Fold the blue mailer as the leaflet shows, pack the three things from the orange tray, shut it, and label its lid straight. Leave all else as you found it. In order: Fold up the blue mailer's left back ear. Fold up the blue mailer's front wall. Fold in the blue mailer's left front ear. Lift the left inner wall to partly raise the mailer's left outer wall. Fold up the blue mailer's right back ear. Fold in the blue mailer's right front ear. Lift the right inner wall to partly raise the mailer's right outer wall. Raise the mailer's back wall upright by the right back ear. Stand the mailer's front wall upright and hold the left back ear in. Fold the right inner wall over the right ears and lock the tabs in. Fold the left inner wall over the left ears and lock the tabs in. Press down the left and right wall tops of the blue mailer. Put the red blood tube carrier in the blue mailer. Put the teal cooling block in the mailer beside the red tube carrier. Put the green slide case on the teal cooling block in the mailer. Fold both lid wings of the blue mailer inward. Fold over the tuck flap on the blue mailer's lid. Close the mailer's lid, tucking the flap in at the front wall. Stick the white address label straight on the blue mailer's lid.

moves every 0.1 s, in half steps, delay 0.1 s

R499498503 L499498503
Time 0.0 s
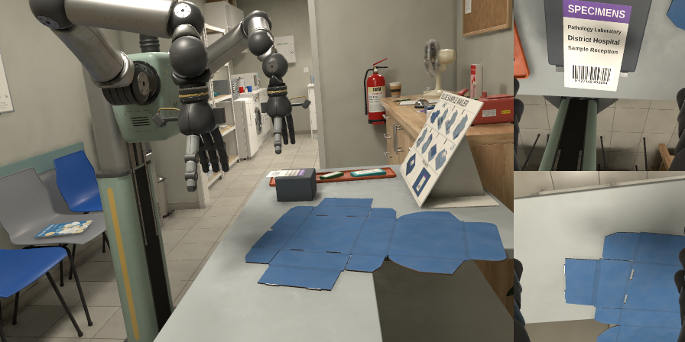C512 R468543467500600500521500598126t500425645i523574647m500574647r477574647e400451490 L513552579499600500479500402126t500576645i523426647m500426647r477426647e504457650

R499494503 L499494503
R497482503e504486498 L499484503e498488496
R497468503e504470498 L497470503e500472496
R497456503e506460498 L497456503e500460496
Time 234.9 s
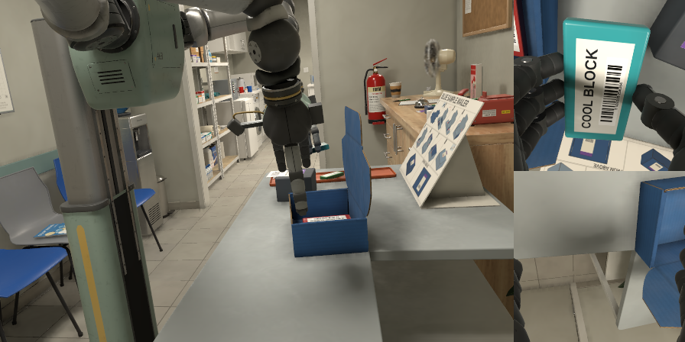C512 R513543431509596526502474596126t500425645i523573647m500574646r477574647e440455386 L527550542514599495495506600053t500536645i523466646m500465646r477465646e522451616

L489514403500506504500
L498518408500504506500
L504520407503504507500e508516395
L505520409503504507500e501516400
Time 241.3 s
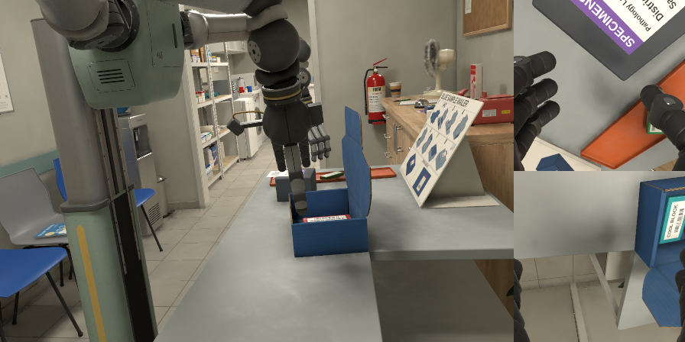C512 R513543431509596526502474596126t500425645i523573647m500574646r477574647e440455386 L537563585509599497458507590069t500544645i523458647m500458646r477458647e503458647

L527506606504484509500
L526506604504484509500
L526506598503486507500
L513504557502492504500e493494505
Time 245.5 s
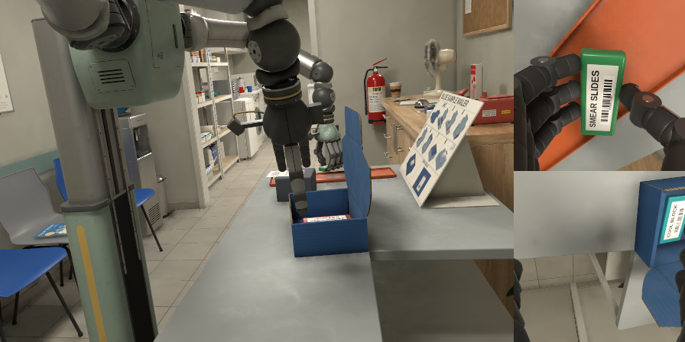C512 R513543431509596526502474596126t500425645i523573647m500574646r477574647e440455386 L554579619500600500444500583029t500525645i523478646m500478646r477479647e501466650

Re505498502 L489406474499504498500e489460509
L479430439498508496500
L469456407500512494500
L463480386499516492500
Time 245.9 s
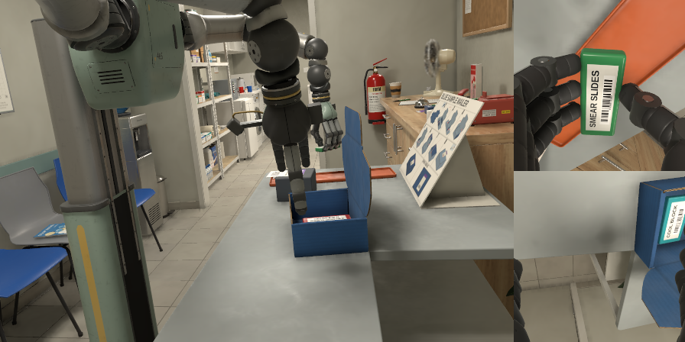C512 R512543431509596526502474596126t500425645i523573647m500574646r477574647e440455386 L550562610503600499448502585029t500525645i523478646m500478646r477479647e497458653

L460494380499518492500e537498465
L460500380499516492500e547498452
L460500380497516493500e550500444
L463498381497516493500e556500431
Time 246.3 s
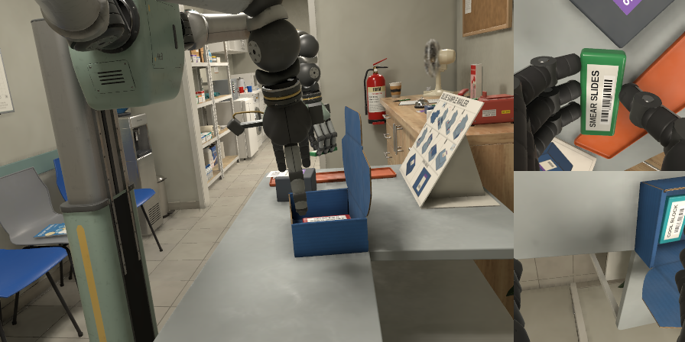C512 R513543431509596526502474596126t500425645i523573647m500574646r477574647e440455386 L542560584509600498459506591029t500525645i523478646m500478646r477479647e504457646

L466498384498516494500e557500419
L471500384498516496500e557502409
L474500387499516498500e552504407
L479498389500516500500e546504403
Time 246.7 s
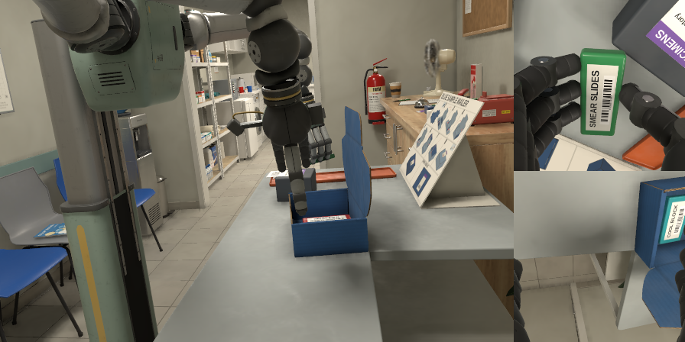C512 R513543431509596526502474596126t500425645i523573647m500574646r477574647e439456386 L536560558513599496471508595029t500525645i523478646m500478646r477479647e516457629

L482502390500516500500e540506394
L484502396501514502500e531506398
L488498399502514504500e523506399
L491498397502514504500e517508395
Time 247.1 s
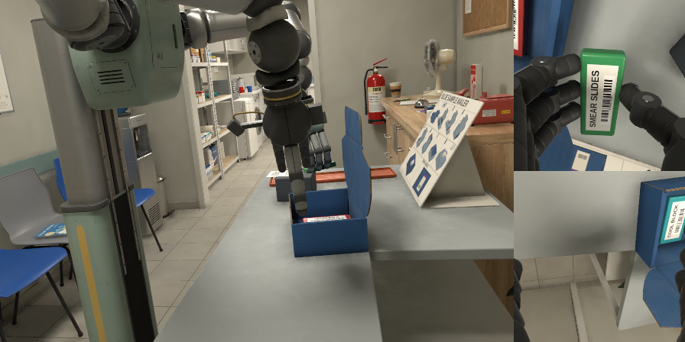C512 R513543431509596526502474596126t500425645i523573647m500574646r477574647e440455386 L532561534511599496482506598029t500525645i523478646m500478646r477479647e525458607

L493500401502514504500e508508397
L494502403502514506500e501506395
L496502404503514507500e494504394
L498498403503514507500e489504396
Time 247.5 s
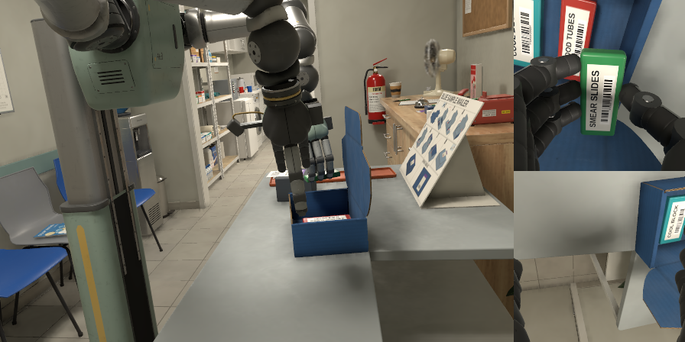C512 R513543431509596526502474596126t500425645i523573647m500574646r477574647e440455386 L531561512506600497492503600029t500525645i523478646m500478646r477479647e527459584

L496500404502512506500
L496500404502512506500
L496500413502512506500
L496500445501508502500
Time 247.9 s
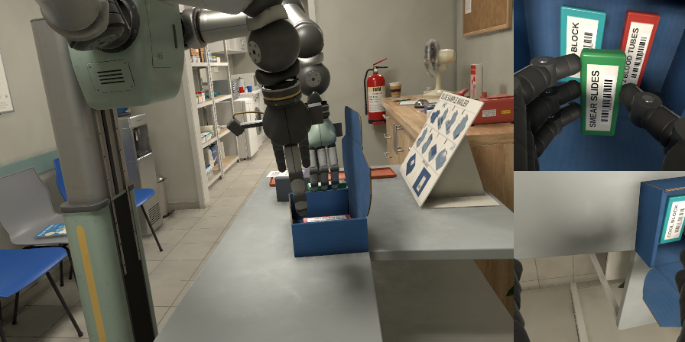C512 R513543431509596526502474596126t500425645i523573647m500574646r477574647e440455386 L531562490501600500502500600029t500525645i523478646m500478646r477479647e523461561

hold
hold
hold
hold
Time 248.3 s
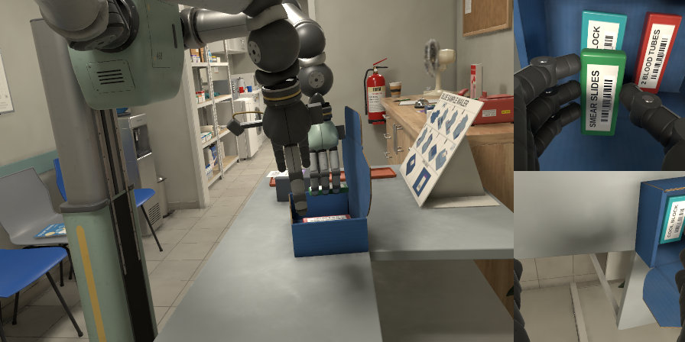C512 R513543431509596526502474596126t500425645i523573647m500574646r477574647e440455386 L530562486500600500504500600029t500525645i523478646m500478646r477479647e520462553

hold
L499530498
L502562499501500502500
L503572501
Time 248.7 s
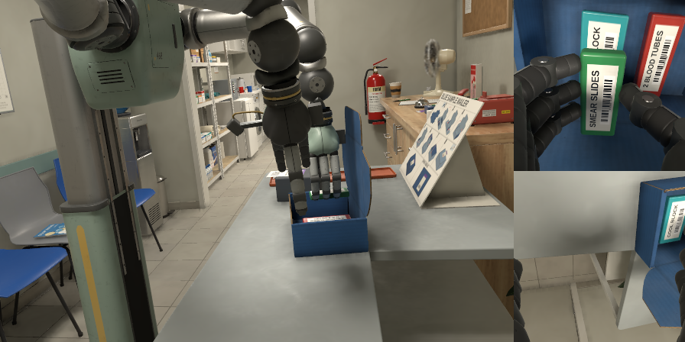C512 R513543431509596526502474596126t500425645i523573647m500574646r477574647e440455386 L531567485500600500504500600029t500525645i523478646m500478646r477479647e520463552

L501566502
L497562503
L495554504e487532486
L497538503
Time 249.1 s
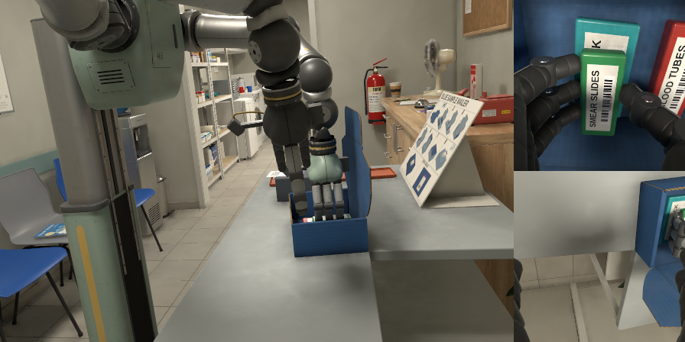C512 R513543431509596526502474596126t500425645i523573647m500574646r477574647e440455386 L531582485499600500504500600029t500525645i523478646m500478646r477479647e518473549

L498522501
L499512503
hold
hold
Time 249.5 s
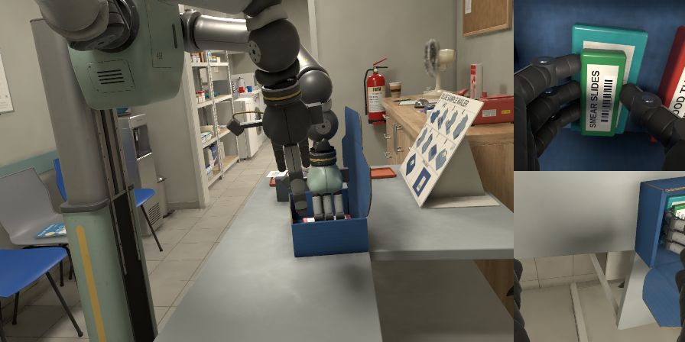C512 R513543431509596526502474596126t500425645i523573647m500574646r477574647e440455386 L531586485499600500504500600029t500525645i523478646m500478646r477479646e516477547

hold
R508500514498496501500t500503500i500497500m500496500r500496500 Lt500494498i500503499m500503499r500504499
R517500525495494504500t500507500i500494500m500493500r500493500 Lt500501500i500501500m500501500r500501500
R522500532495494504500t500510500i500491500m500490500r500490500 Li500499500m500499500r500499500
R522500532495492504500t500511500i500490500m500490500r500490500 L498494505
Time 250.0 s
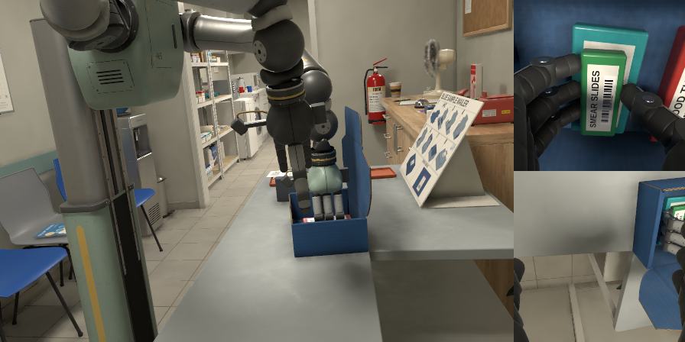C512 R514543433507597525500475597124t500428645i523570647m500570647r477570647e444454387 L531586485500600500504500600030t500526645i523478646m500478646r477479647e516477548

R521500528495492504500t500509500i500489500m500490500r500490500 L495460504t500501500i500498500m500498500r500498500
R519498529495492504500t500507500i500490500m500490500r500490500 L493420503
R517498530495494504500t500506500i500490500m500489500r500489500 L489402509500502500500t500505500i500495500m500495500r500495500
R520500531494494502500t500506500i500490500m500489500r500489500 L485402521t500507500i500493500m500492500r500491500e518438532
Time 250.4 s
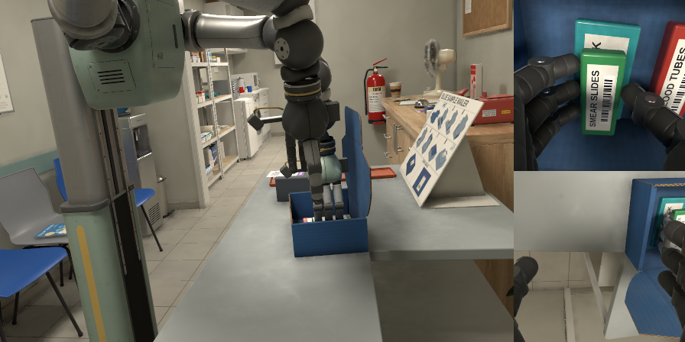C512 R520544439503598522495478597101t500439646i523557647m500557647r477557647e455451391 L531578485500600500504500600034t500528645i523476646m500476647r477477647e518472550

R520500531494492502500t500507500i500489500m500489500r500489500 L485420558498506501500t500505500e528442566
R519500529495492504500t500508499i500489500m500489500r500489500 L488436594496510502500t500503500i500496500r500495500e533452603
R513498521t500508499i500489500m500488500r500489500 L486452617494512502500e528462623
Rt500509500i500489500m500489500r500489500 L486462627494512502500
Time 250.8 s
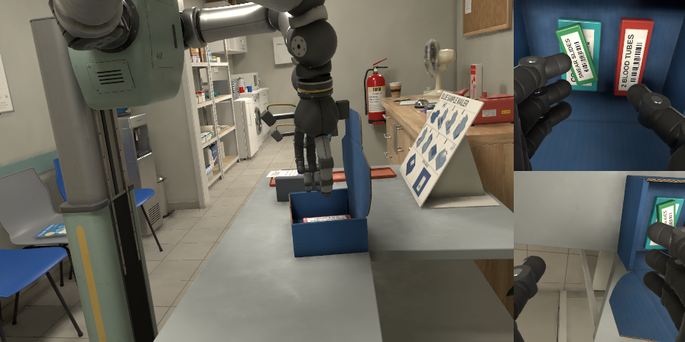C512 R524544445499598518490482598080t500446646i523544647m500544647r477544647e465450397 L528560497500600498509502600046t500533645i523469646m500469647r477468647e524459566

Rt500509500i500495500m500495500r500495500 L488464627494512502500
Rt500510500i500495500m500496500r500495500 L493464627495514504500
Rt500510500 L508470622495514504500
Rt500510500 L527476621494514502500e471480627
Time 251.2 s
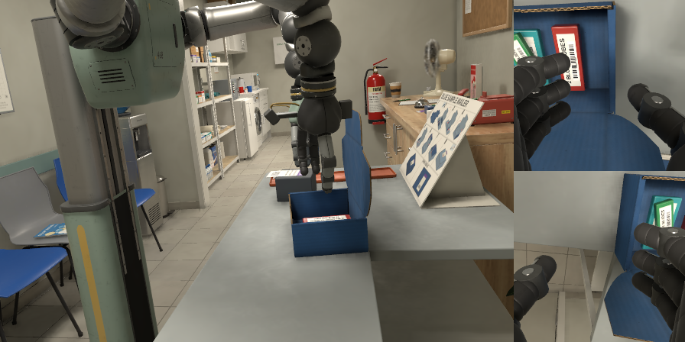C512 R525544446498598518490482598062t500456645i523536647m500535647r477535647e466449397 L526551524498600493519507598047t500533645i523469646m500468647r477468647e526453597

Rt500507499i500495499m500495499r500495499 L547484611494516502500e466482605
Rt500501500i500499500m500499500r500500499 L562486602494516502500
Rt500502500 L573490591495514504500
Rr500502500 L578494582494514502500
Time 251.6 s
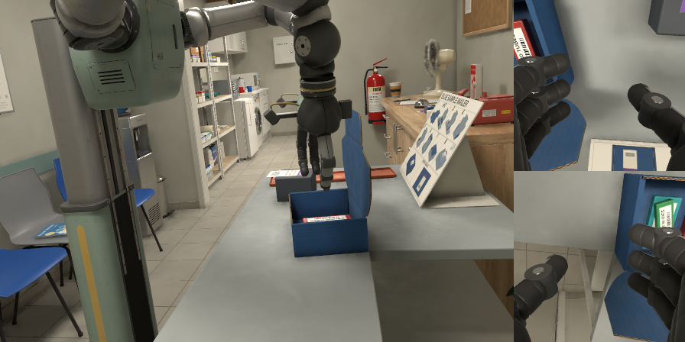C512 R525544446498598518490482598050t500464645i523532647m500531646r477531646e466450397 L536547548496599489530512595047t500533645i523469646m500468647r477468647e519450622

Ri500501500m500501500 L580496577494514502500
L577496574496514502500
L547496545497508499500
L515498515
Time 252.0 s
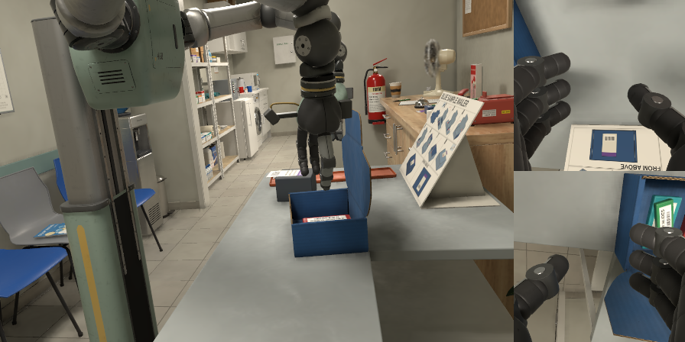C512 R525544446498598518490482598050t500465645i523533647m500533647r477533646e466450397 L553547564492599485539517590047t500533645i523469646m500468647r477468647e515450630

L498498501
hold
L496498500500500500500
hold
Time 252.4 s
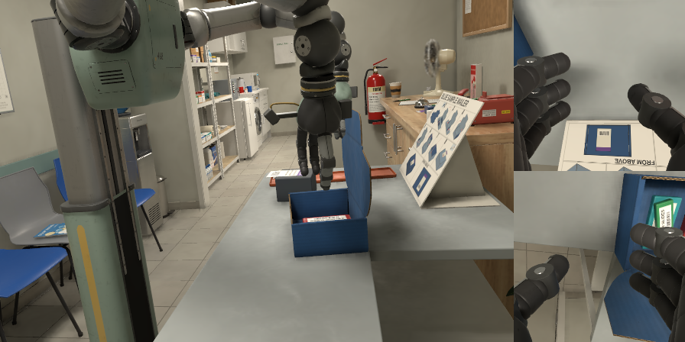C512 R525544446498598518490482598050t500465645i523533647m500533647r477533646e466450397 L555546566493598484540517590047t500533645i523469646m500468647r477468647e515450631

R501500502 L498500501
R501500502
hold
hold
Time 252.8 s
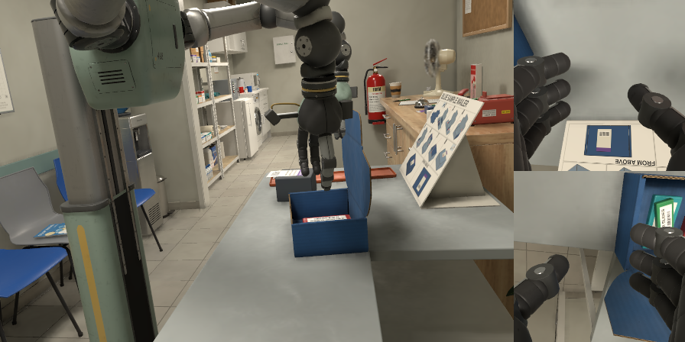C512 R525544446498598518490482598050t500465645i523533647m500533647r477533646e466450397 L555547566493598484540518590047t500533645i523469646m500468647r477468647e515450631

R498498501
B496494503
B489483508
B481471514
B474460518
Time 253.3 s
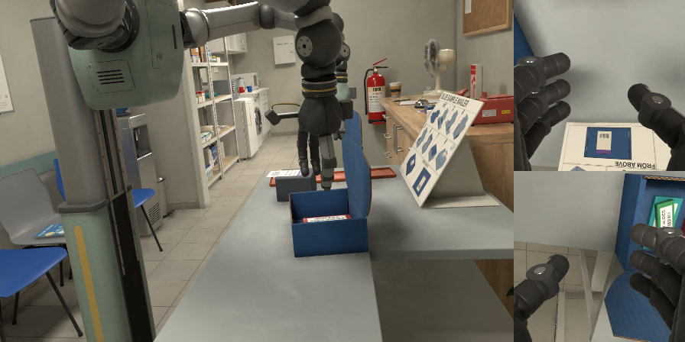C512 R524544445498598517488483598050t500465645i523533647m500533647r477533646e464450393 L552547566492598484539518590047t500533645i523469646m500468647r477468647e507450627

B470454521
B469452522
B471456521
B476464517
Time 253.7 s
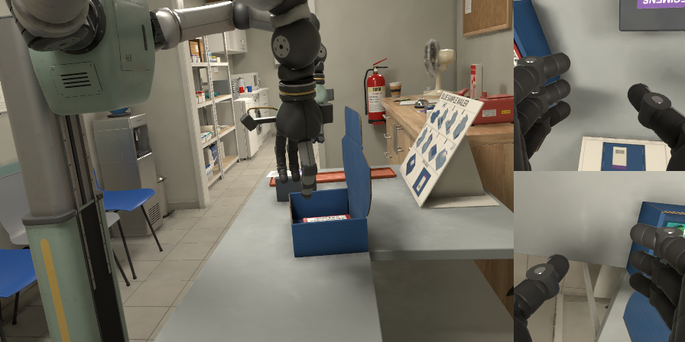C512 R513544434497598518483482597050t500465645i523533647m500533647r477533646e458450381 L534546556494599484534517593047t500533645i523469646m500468647r477468647e490450618

R505500507498500501500 B483474512
B491487507
hold
hold
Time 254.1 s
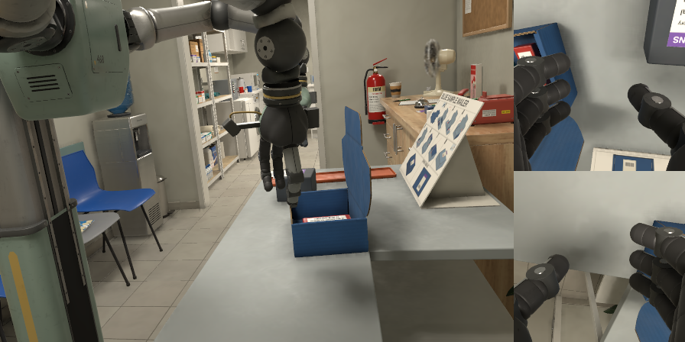C512 R508544427496598517479482596050t500465645i523533647m500533647r477533646e455450374 L524546550495599484530517594047t500533645i523469646m500468647r477468647e477450610

hold
hold
hold
hold
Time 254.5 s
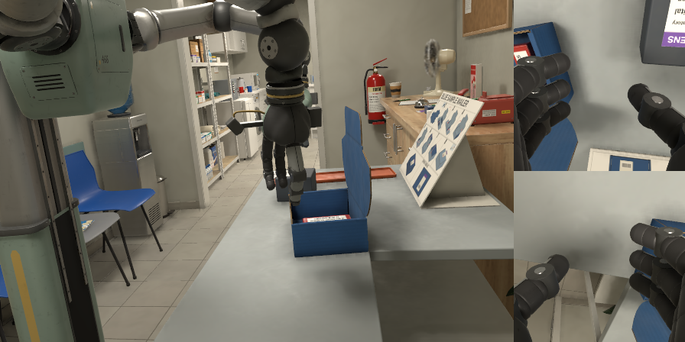C512 R509544429496599517479483596050t500465645i523533647m500533647r477533646e455450374 L525547552494598483530518594047t500533645i523469646m500468647r477468647e477450610

hold
hold
R507498506500496500500 L505498502499504498500
R542494517504478494500 L528494495495522493500t500502500i500498500m500499500r500499500
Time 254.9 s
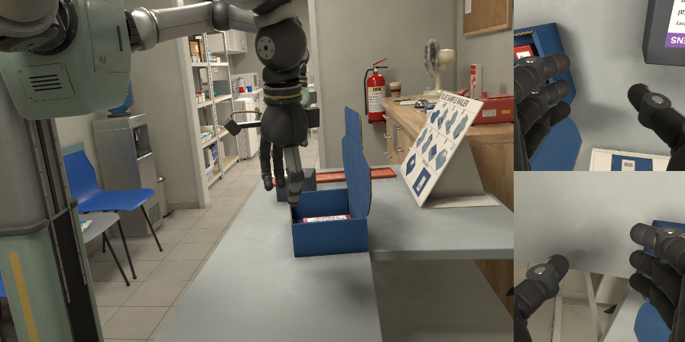C512 R508544428496598517479483596050t500465645i523533647m500533647r477533646e455450373 L524546551494598484530517594047t500533645i523469646m500468647r477468647e477450610

R582490529506458489500 L554488488493542490500
R602490535507448486500 L568486486493552488500
R604492536507448486500 L568488486490554487500
R603490539509448485500e566490585 L562488478490550487500
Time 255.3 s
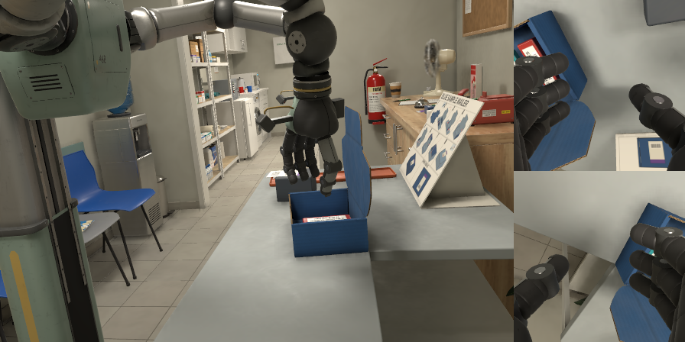C512 R523543433498598520453481587050t500465645i523533647m500533647r477533646e464449382 L535545549496598480554519582049t500534645i523467646m500468647r477467647e481449605

R595488540507450486500 L554488469493544488500
R575490553505460487500 L542490456493536490500
R547498569505474491500 L529494446494528492500
R521502576502488495500 L513498438498514494500
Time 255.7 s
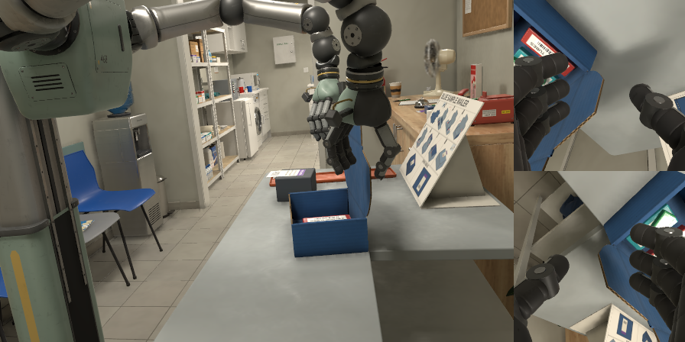C512 R544541443498597525424483563050t500465645i523533647m500533647r477533646e477447400 L548543542496597475580518557049t500535645i523467646m500468647r477467647e486448594

R506502576 L501500435
R498500546 L494500459
R497498514
L496498500
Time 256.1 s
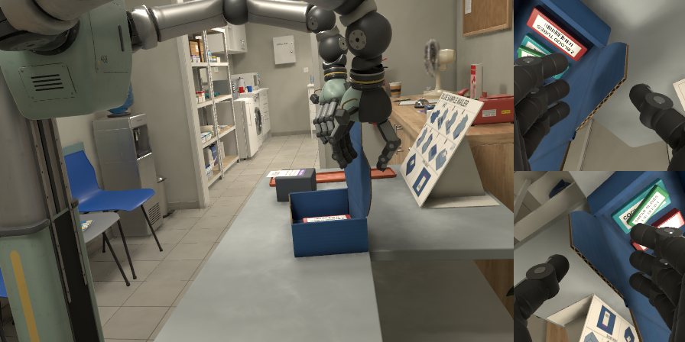C512 R548542457499597525421484559050t500465645i523533647m500533647r477533646e482449409 L549543530497597474584516552049t500535645i523467646m500468647r477467647e489449586

hold
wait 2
R496498500
R495498498 L496498500
R495498498
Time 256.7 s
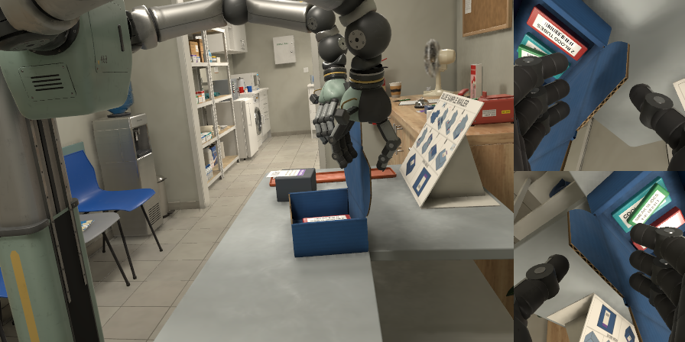C512 R548542457499597526421484559050t500465645i523533647m500533647r477533646e482449409 L549543530497597474584516552049t500535645i523467646m500468647r477467647e489449586

hold
hold
R497498514501506502500 L496498486501496502500e507500480
R496496528500516504500 L496498471500488504500e509500470
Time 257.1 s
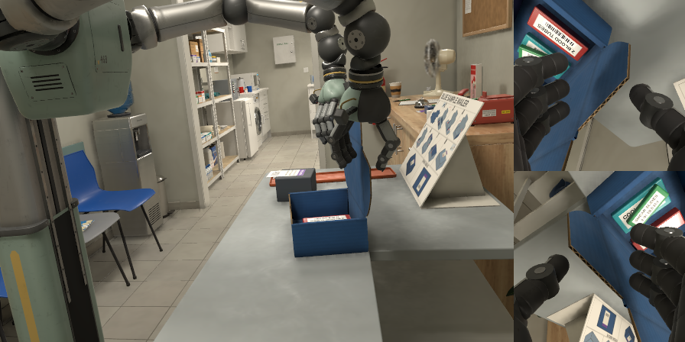C512 R548541457499597526421484559050t500465645i523533647m500533647r477533646e481449409 L549543530497597474584516552049t500535645i523467646m500468647r477467647e489449586

R495496524499536509500 L495496474499466509500
R494496516500554515500 L494496485502444514500
R489496509501562517500 L487496490503438516500
R482496510500560515500 L484496492502442514500
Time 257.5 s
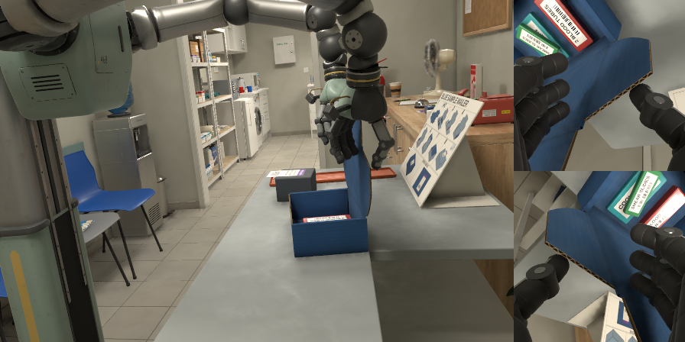C512 R547541461499597526440479577050t500465645i523533647m500533647r477533646e482451410 L549543525497597474567522571049t500535645i523467646m500468647r477467647e490450584

R479496511498560516500e500512496 L479496491502440514500
R478496516498560516500e502512499 L477496486501440517500t500499500
R483496520500554515500e503512503 L480496483500446515500
R484498524501546513500 L482498477501454513500t500498500
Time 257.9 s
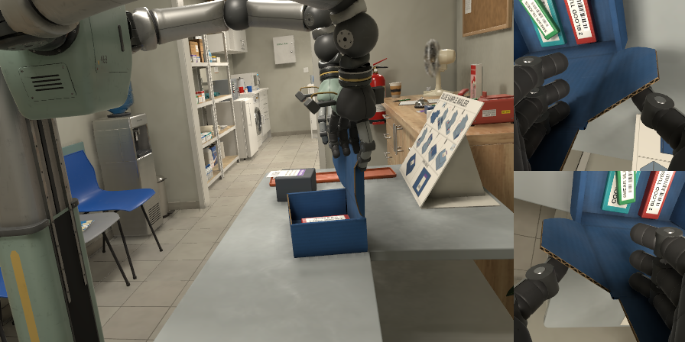C512 R544540464500597526482475595050t500465645i523533647m500533647r477532646e482454408 L545542523497597474527526593051t500536645i523467646m500468647r477468647e490453586

R485498532499528507500t500501499 L480498469500472506500
R486498539r500503501 L482498462r500497500
R487498542t500502499r500503501 L486500461t500497500
R492498538 L492500465t500496500r500499500
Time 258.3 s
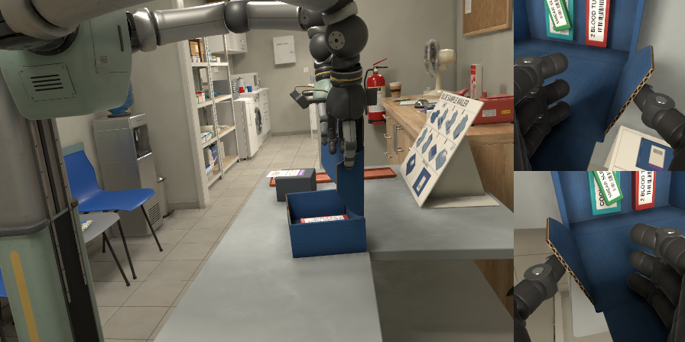C512 R541540470500597525505475597052t500463645i523533647m500533647r477532646e483455409 L542542517497597474504526597052t500537645i523467646m500468647r477468647e490455585

R495500524t500505500 L494498476
Lt500495500
R499498503t500505500r500500499
Rt500505500
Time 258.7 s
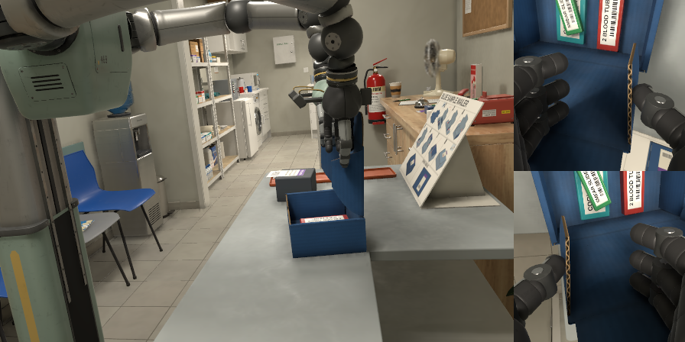C512 R540540475499597525505475597051t500464645i523533647m500533647r477533647e484456412 L541542512497597474504526597051t500536645i523467646m500468647r477467647e491456582

Rt500505499
R496498502 Lt500496499
hold
Lt500496499
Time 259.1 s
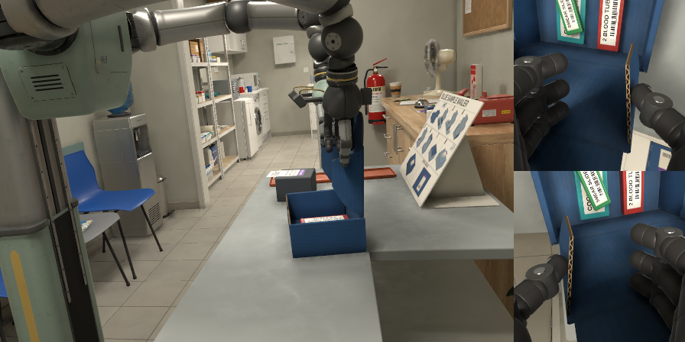C512 R541540475499597525505475597050t500465645i523533647m500533647r477533646e484456412 L541542512497597474504526596050t500535645i523467646m500468647r477467647e491456582

L497498497t500496499
R497496497t500502500i500498500m500498500r500499501 L497496503t500498499i500501500m500502500r500502500
R492484471502498499500t500501500i500494500m500495500r500496501 L493486529t500499500i500504500m500505500r500505500
R486472441503496497500t500500501m500495500 L490474559498504496500
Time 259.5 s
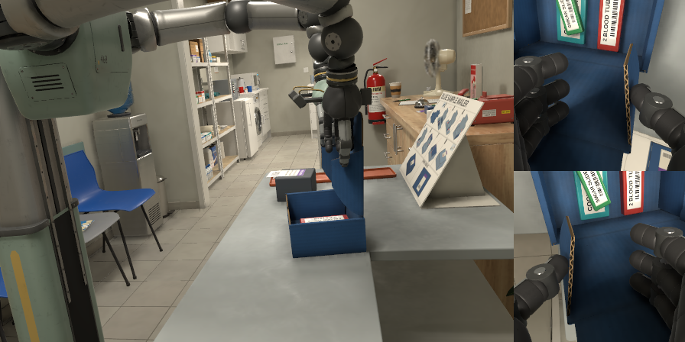C512 R540540475499597526505475597049t500466645i523533647m500533647r477533646e483456412 L541542512497597474504526596049t500534645i523467646m500468647r477467647e491456582

R484470426511480485500t500499500i500495500m500495500r500495500 L491472576489520485500t500500501i500504500m500505500r500505500e466484584
R488476425518462471500t500504499i500498499m500498499r500498499 L496476578480538474500t500501500i500504500r500504500
R492486430523454462500t500515496i500493498m500494498r500493498 L499484570474548465500t500492498m500503499r500503499
R498494438526450459500t500501500i500499500m500499500r500498500e431516408 L503492559470550460500t500498500i500500501m500501500r500501500
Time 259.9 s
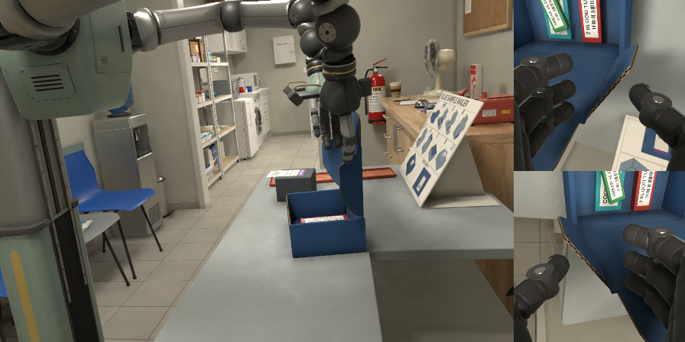C512 R538534459508593536482466592042t500467645i523527647m500527646r477528646e470455388 L540536529505593464527534590043t500534645i523472646m500474647r477473647e480454607

R501500445527448456500t500501501 L505502554470552459500t500496500i500501500r500501500
R506504452527448456500t500502500i500500501m500500501r500499500 L508508549470554460500t500495500i500503500m500502500r500502500
R508514458527448456500t500513497i500494499m500494499r500494499 L513514540470554460500t500484496i500509498m500508498r500508498
R512520467527448456500t500501500i500501500m500500501r500499500 L516520532470552459500t500498500i500501500m500499500r500500501
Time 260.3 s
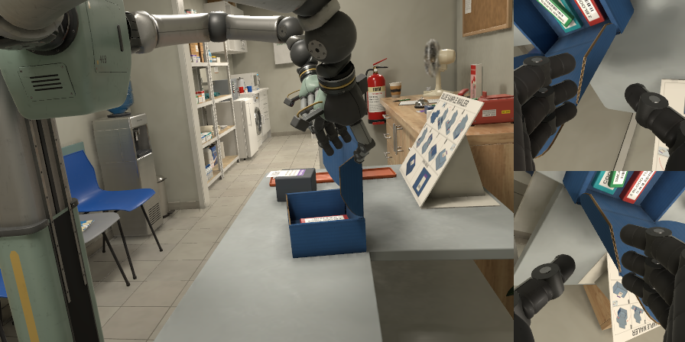C512 R539534449518581556443463573037t500471644i523525647m500526646r477526646e459459376 L541536538512581443564537567038t500530645i523473647m500474646r477474646e470459619

R514530477527448456500t500498501m500502500r500501500 L516528523470552459500r500498501
R516536482525448457500r500503501 L520534516470552459500m500496501r500496501
R519538488525448457500 L522538510470552459500
R520540496525450457500 L520540502470550460500
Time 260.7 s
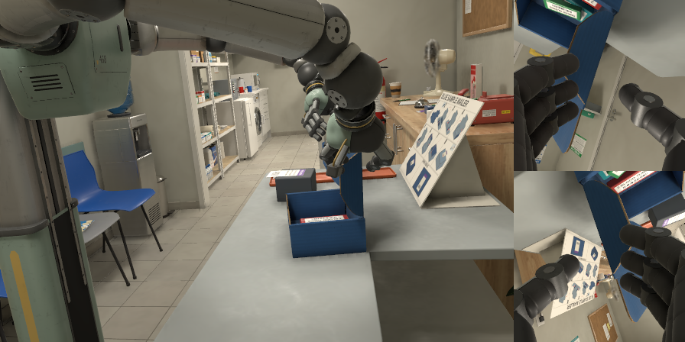C512 R542540444515562577410476536034t500474644i523525647m500526646r477525646e458467375 L546542543507562422593523527034t500526644i523475646m500475646r477475647e469466621

R515536524521462467500 L511534474479538470500
R505526552513476479500 L502526447486524482500
R498512566506488489500 L494512435493512490500
R496500567 L490502435
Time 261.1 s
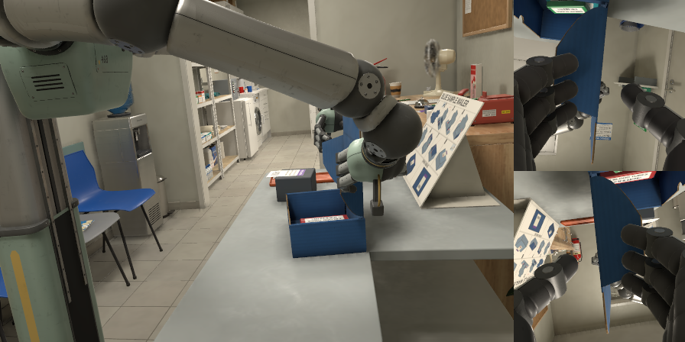C512 R546548448503548588400496506036t500473645i523526647m500526646r477526647e467475385 L549549538495548412600504496035t500527645i523474646m500474646r477474647e477475610

R497496564 L488496436
R498498562 L491498439
R497500540r500501500 L496498460
R498498516 L497498484
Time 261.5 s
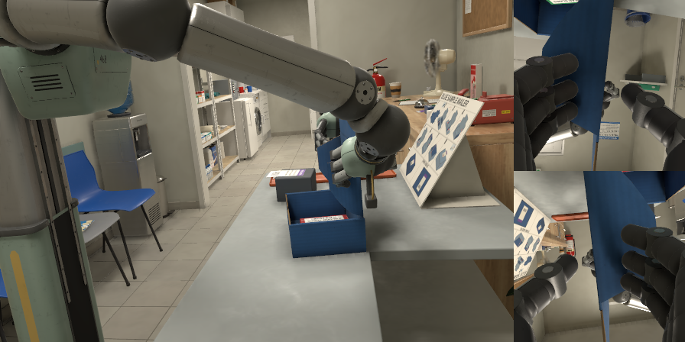C512 R546548462503547588400498504036t500473645i523526647m500526646r477525646e469477388 L547550525494547412600502495035t500527645i523474646m500474646r477475646e479477606

hold
hold
R498498516t500501500i500498500m500499500r500499500 L496498486t500499500i500501500m500501500
R499498529t500504500i500495500m500496500r500496500 L496498471t500496500i500505500m500504500
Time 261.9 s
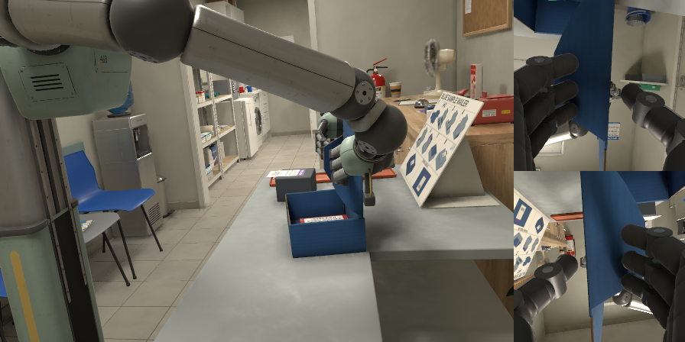C512 R546548464503547588400498504036t500473645i523526647m500526646r477526646e469478388 L547550523495547412600502495035t500527645i523474646m500474646r477474646e479477606

R500500535i500495500 L496498465
R502500532t500499500i500495500m500496500r500501500 L500500470t500496500i500505500m500504500
R503498527i500495500m500496500 L501498476t500496500i500505500m500504500
R502498521i500495500m500496500 L500498480t500496500i500505500m500504500
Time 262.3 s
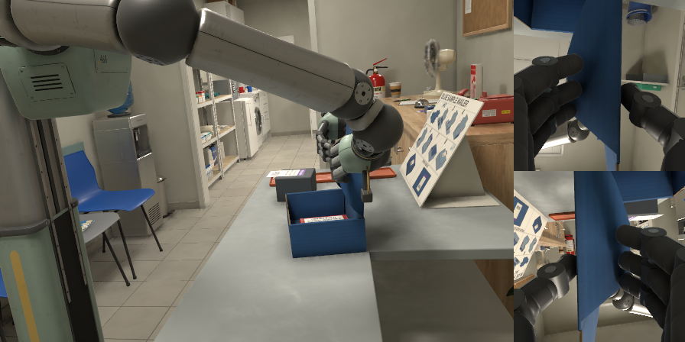C512 R547548470503547588400498504030t500475645i523521647m500523646r477524646e471479391 L547550516494547412600502495028t500524645i523479646m500478646r477473647e481478604

R503498512i500495500m500496500 L501498487t500501500i500505500m500504500
R504498505i500495500m500496500r500501500 L503498492i500505500m500499500
R503498503i500495500m500501500 L502498495i500505500m500499500
R501498502i500495500 L501498497i500505500
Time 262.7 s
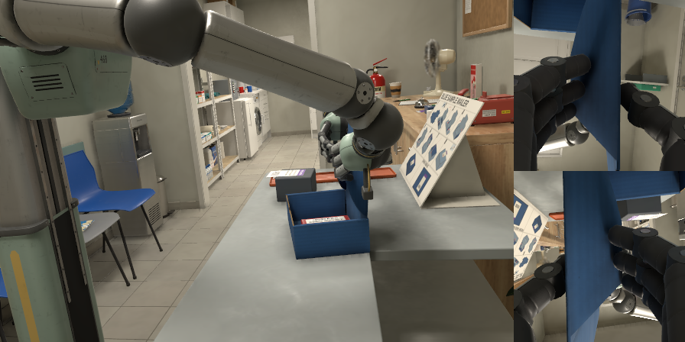C512 R548548473503547588400498504028t500473645i523515647m500519646r477526646e472479393 L548550513495547412600502495026t500524645i523485647m500481647r477473647e482479602

R501498502i500495500 L502498499i500505500
R501498502t500505499i500497499m500497500r500498500 L502498499t500494498i500502499m500503499r500503499
R501498502t500516496i500493497m500492498r500493499 L502498499t500482494i500508497m500509498r500509498
Rt500525491i500488495m500487496r500487497 L502498499t500472488i500513494m500514495r500515496
